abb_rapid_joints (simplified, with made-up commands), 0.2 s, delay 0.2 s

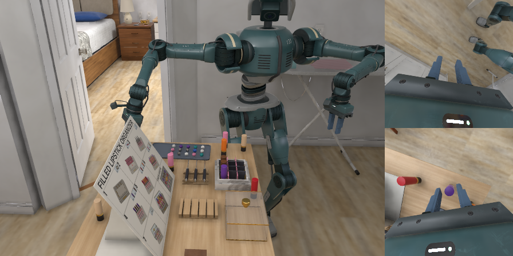R joints 85 123 -107 95 -108 57 -119, 149 -718 84, 7 -33 -94, -98 -17 -1, 36. L joints 90 31 -98 100 -91 82 -19, 447 104 129, -1 0 -100, -100 -4 1, 33. Torso joints 428. Base. Camera 1400 -839 736, -85 28 -44, 32 95 -1
T_ROB_R: MoveAbsJ [84.8,122.7,-107.2,95.4,-107.5,56.8,-119.2], v10, fine, tool0;
T_ROB_R: g_MoveTo 36.4;
T_ROB_L: MoveAbsJ [89.7,31.5,-97.9,100.4,-91.2,82.4,-18.8], v10, fine, tool0;
T_ROB_L: g_MoveTo 32.5;
Set_torso [427.6];
Set_base [0.0,0.0,0.0];

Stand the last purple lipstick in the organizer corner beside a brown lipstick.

T_ROB_R: MoveAbsJ [86.2,122.0,-110.2,94.4,-108.5,55.2,-118.6], v60, fine, tool0;
T_ROB_R: g_MoveTo 31.5;
T_ROB_L: MoveAbsJ [89.8,31.5,-97.9,100.4,-91.2,82.5,-18.8], v10, fine, tool0;
Set_base [0.1,0.2,0.0];
